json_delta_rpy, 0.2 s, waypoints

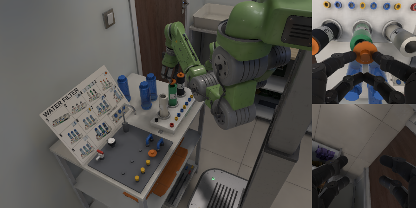R 344 -459 25, 17 -30 -94, 86 50 0, 47, tips 19 -32 147, 18 32 146, -18 32 147, -18 -32 147. L 449 -89 213, 13 1 -99, 1 100 1, 23, tips 19 19 147, 18 -19 147, -18 -6 145, -18 5 145. Base. Camera -12 793 912, 40 -64 -66, -87 -49 -5

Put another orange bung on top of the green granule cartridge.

{"right": {"position": {"x": 0.0, "y": 0.1, "z": 0.1}, "index": {"index_x": 0.0, "index_y": 0.1, "index_z": -0.1}, "middle": {"middle_x": 0.0, "middle_y": -0.2, "middle_z": -0.1}, "ring": {"ring_x": 0.0, "ring_y": -0.4, "ring_z": 0.0}}, "left": {"position": {"x": 0.9, "y": -5.2, "z": -7.4}, "rotation": {"roll": -0.5, "pitch": -0.3, "yaw": -0.1}, "grip": 0.06, "thumb": {"thumb_x": -0.1, "thumb_y": -10.9, "thumb_z": -4.0}, "index": {"index_x": 0.0, "index_y": 17.8, "index_z": -7.0}, "middle": {"middle_x": 0.0, "middle_y": 12.7, "middle_z": -6.1}, "ring": {"ring_x": 0.0, "ring_y": -13.3, "ring_z": -6.8}}, "base": {"forward": 0.1, "left": 0.1, "turn_left": 0.0}}
